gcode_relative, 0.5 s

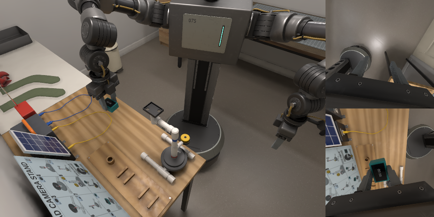R 577 -288 1048, 0 0 -100, -96 28 0, 40. L 480 374 944, 0 0 -100, 95 -31 0, 60. Base. Camera 1012 90 1587, -64 -23 -73, -31 95 -2

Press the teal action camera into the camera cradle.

T1 G91 G1 X-12.0 Y97.7 Z45.9 A0.1 B0.0 C-4.2 S30.0
